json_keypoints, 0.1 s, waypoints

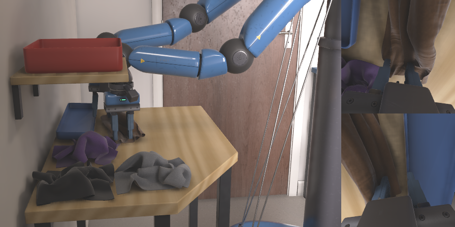R 682 -10 34, 11 0 -99, 99 8 11, 36. L 621 182 20, 1 0 -100, -99 -14 -1, 31. Base. Camera 638 1354 402, -13 -96 -27, -99 13 0
{"right": {"points": [668.7, -10.2, 153.5, 654.1, -12.1, 31.1, 710.0, -7.5, 37.4]}, "left": {"points": [619.9, 182.0, 140.0, 595.2, 178.6, 19.9, 646.0, 185.6, 20.2]}, "base": [0.0, 0.0, 0.000]}

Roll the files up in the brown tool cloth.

{"right": {"points": [666.6, -11.8, 136.5, 650.8, -13.4, 14.6, 702.9, -9.1, 19.1]}, "left": {"points": [623.3, 182.2, 135.7, 601.1, 179.2, 15.8, 644.9, 185.3, 15.7]}, "base": [-0.5, 0.0, 0.000]}
